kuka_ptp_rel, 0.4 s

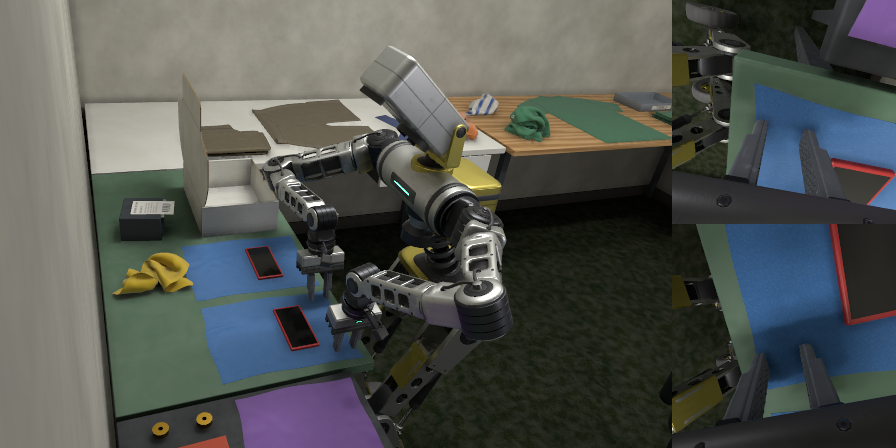R joints 67 25 -87 123 -113 85 7, 294 -7 15, 1 17 -98, 100 -1 0, 31. L joints 100 59 -123 134 -101 59 -16, 301 180 15, 0 -18 -98, 100 0 0, 31. Torso joints 355. Base. Camera 790 1038 895, -38 -78 -50, -92 38 11

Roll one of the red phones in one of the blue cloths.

R: PTP_REL {A1 0.04, A2 0.01, A3 0.07, A4 0.00, A5 0.12, A6 0.02, A7 -0.04}
R: GRIP(24.5)
L: PTP_REL {A1 0.01, A2 0.21, A3 -0.05, A4 -0.04, A5 0.10, A6 0.04, A7 -0.27}
L: GRIP(22.8)
